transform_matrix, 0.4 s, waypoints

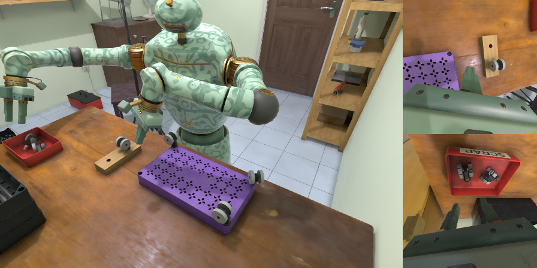R 647 -450 129, 48 9 -88, -19 98 0, 49. L 556 37 131, 21 -30 -93, -49 -85 17, 0. Base. Camera 983 458 549, -74 -35 -57, -43 90 0
right matrix: -0.860 -0.187 0.475 0.647 -0.165 0.982 0.089 -0.450 -0.483 -0.002 -0.875 0.129; gripper: 0.049
left matrix: 0.844 -0.494 0.211 0.556 -0.424 -0.853 -0.304 0.037 0.330 0.167 -0.929 0.131; gripper: 0.000
base: 0.000 0.000 0.000

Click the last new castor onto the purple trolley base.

right matrix: -0.859 -0.188 0.477 0.647 -0.166 0.982 0.089 -0.450 -0.485 -0.003 -0.874 0.128
left matrix: 0.977 -0.205 0.059 0.526 -0.202 -0.978 -0.045 -0.058 0.067 0.032 -0.997 0.128; gripper: 0.040
